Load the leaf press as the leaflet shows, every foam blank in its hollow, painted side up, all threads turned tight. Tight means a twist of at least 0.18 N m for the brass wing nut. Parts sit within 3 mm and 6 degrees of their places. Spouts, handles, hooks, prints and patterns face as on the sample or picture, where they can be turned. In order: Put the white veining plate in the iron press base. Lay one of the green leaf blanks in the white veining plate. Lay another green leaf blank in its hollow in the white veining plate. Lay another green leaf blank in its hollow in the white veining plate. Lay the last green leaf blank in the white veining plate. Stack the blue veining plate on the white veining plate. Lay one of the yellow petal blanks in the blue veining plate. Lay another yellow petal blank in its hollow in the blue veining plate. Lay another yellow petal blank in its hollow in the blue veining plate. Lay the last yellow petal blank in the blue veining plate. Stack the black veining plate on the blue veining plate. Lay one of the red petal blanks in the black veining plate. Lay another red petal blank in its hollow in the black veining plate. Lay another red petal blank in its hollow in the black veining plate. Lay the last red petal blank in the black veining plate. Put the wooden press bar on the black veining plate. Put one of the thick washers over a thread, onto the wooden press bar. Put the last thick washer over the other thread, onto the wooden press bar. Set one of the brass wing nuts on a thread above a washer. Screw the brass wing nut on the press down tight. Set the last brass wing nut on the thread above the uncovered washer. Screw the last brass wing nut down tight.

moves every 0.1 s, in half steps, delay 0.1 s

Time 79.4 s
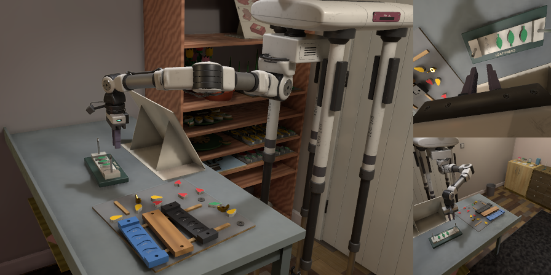C521 R425634578499600500458500591022e503560539

R598504430500508500500e593484434
R599510434500508500500e593488442
R599514436500510498500e596492447
R600514438501510498500e598492455
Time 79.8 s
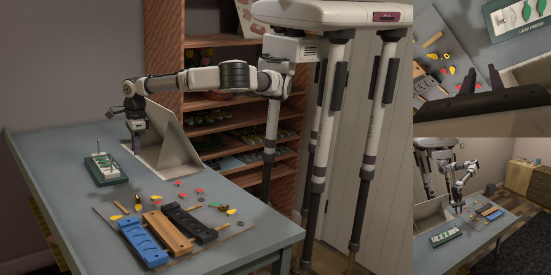C521 R445634565499600500464500593029e522556525

R600516440501510498500e601492460
R603516441500508498500e603492468
R603516443500508500500e609496473
R604516445500510500500e611496481
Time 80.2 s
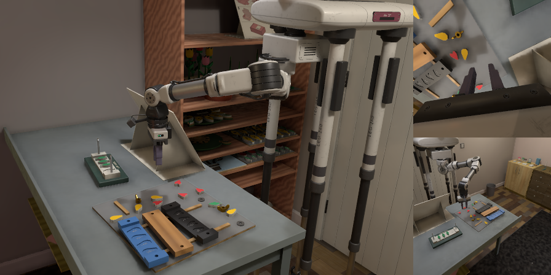C521 R466638552499600500471500596029e543554517

R604516447500510500500e613494488
R605518449500508498500
R605522451500508498500
R604530454500508498500
